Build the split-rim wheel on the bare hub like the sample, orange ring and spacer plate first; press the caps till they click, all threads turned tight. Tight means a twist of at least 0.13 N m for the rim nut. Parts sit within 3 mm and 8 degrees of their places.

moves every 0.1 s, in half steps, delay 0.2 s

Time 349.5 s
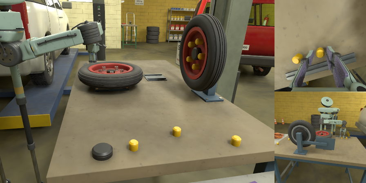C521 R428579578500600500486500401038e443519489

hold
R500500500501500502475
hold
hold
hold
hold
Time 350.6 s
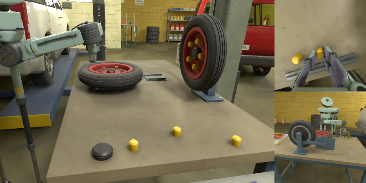C521 R428579578500600501486500401024e443519489

R500472500
R500442500
R500418500
R501406498
R510402485
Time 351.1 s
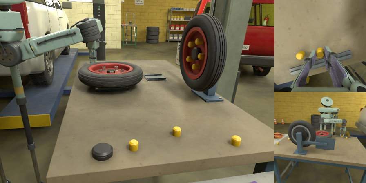C521 R428571578500600501486501401024e442516488

R522414467
R538442442
R552472424
R558488414e505508420
R556494415e504514422
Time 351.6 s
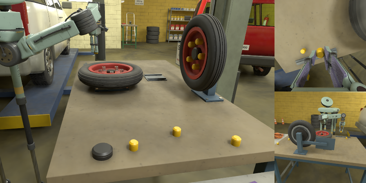C521 R434550569500600501486501401024e440506482

R556498415e498512424
R555498413e494512425
R557496412
R556496415
R556498415
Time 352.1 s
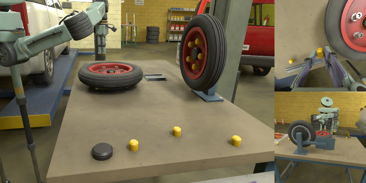C521 R449548545500600501486501401024e440509459

R556496415498500499500
R556496416
R556496415e477498446
R557496412e469486446
R556498415e473492453
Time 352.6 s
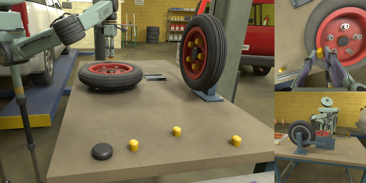C521 R466547519500600500486500401024e434512438

R554508417
R550520424
R535532447
R516536475
R505526495
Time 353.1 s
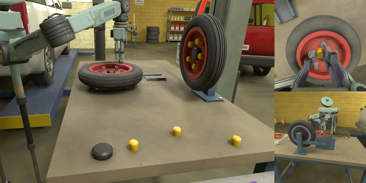C521 R479549499499600500486500401024e429513429

R502512499
hold
hold
hold
R498504501
R498508501
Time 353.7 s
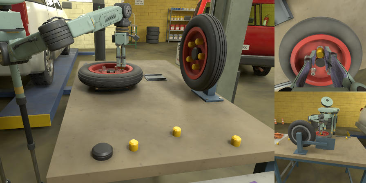C521 R480554497500600500486500401024e429516427

R499512498
R500514500
R500518500
R500520500500498500500
R500516500
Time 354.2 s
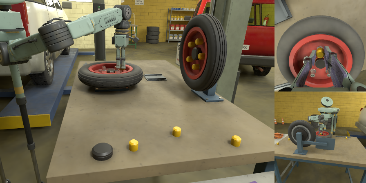C521 R480557497500600500486500401024e429517426

R500512500
hold
R500502500
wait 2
R500506500
R500512500
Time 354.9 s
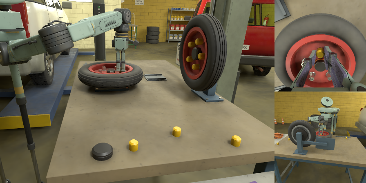C521 R480560497500600500487500401024e429519425

R500518500
R500522500
R502524499
R502528499
hold
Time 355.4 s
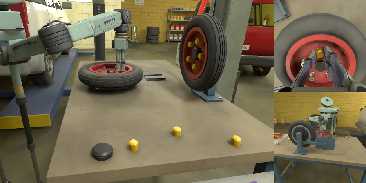C521 R480560497501600500487500401024e429519425

hold
R500520500
R500512500
R500504500
R500498500
R500496500
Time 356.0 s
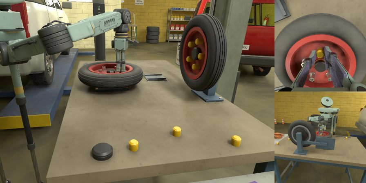C521 R480560497501600500486500401024e429519425

hold
hold
R500496500500500500510
R500496500500500500509
hold
hold
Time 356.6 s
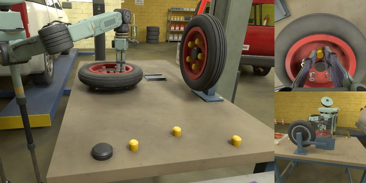C521 R480560497500600501486501401028e429519425

hold
hold
R500474500500500500505
R499446502
R492424515
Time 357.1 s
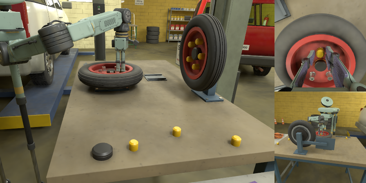C521 R480559497500600500487500401033e429519425

R482424532
R468454558
R457490580e520490542
R453512585
R451518588
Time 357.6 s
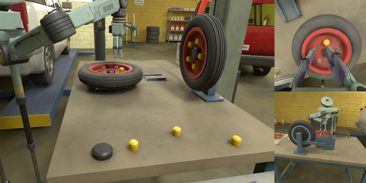C521 R475543507500600500487500401038e429509431

R449518588
R451518588
R453518587
R451520588
R451518588
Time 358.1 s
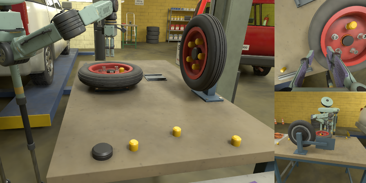C521 R462548531500600500487500401038e435508445

R451518588
R451518588e514502575
R453518585e512506575
R453518585
R453518585
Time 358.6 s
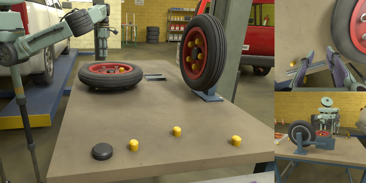C521 R448553555500600500487500401038e439507464

R453518587
R453518587
R451518588
R451520586
R454530583
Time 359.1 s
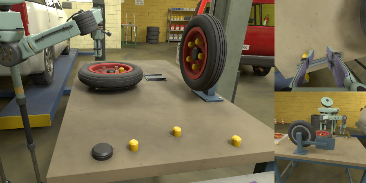C521 R435558579500600500487500401038e439507487

R458542576
R472546549
R487540522
R498524507
R501512502
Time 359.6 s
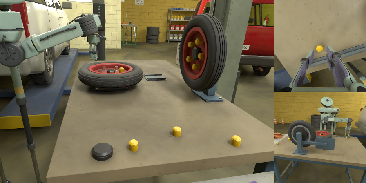C521 R424569597500600500487500401038e436512508

hold
hold
hold
R502514499500502500500
R502528499
R500530500
